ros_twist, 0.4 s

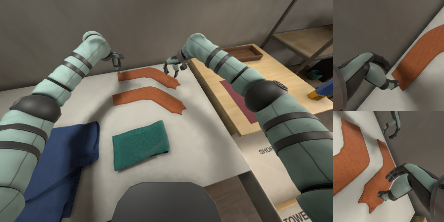R 699 -24 836, 1 2 -100, 59 81 2, 39, tips 13 13 104, 18 65 105, 3 65 105. L 750 267 836, 2 1 -100, -99 -16 -2, 39, tips 13 -14 104, 18 -65 105, 3 -65 105. Base. Head 0 42. Camera 215 1 1232, 54 0 -84, 0 -100 0

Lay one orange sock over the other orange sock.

right_twist: {linear: {x: 0.026, y: 0.013, z: -0.047}, angular: {x: 0.02, y: -0.01, z: -0.02}}
right_gripper: {position: 0.040}
right_thumb: {thumb_x: 0.000, thumb_y: 0.000, thumb_z: 0.000}
right_index: {index_x: 0.000, index_y: 0.000, index_z: 0.000}
right_middle: {middle_x: 0.000, middle_y: 0.000, middle_z: 0.000}
left_twist: {linear: {x: 0.030, y: 0.009, z: -0.046}, angular: {x: 0.00, y: 0.00, z: 0.09}}
left_gripper: {position: 0.039}
left_thumb: {thumb_x: 0.000, thumb_y: 0.000, thumb_z: 0.000}
left_index: {index_x: 0.000, index_y: 0.000, index_z: 0.000}
left_middle: {middle_x: 0.000, middle_y: 0.000, middle_z: 0.000}
cmd_vel: {linear: {x: 0.000, y: 0.000}, angular: {z: 0.000}}
head: {pan: 0.00, tilt: 0.00}
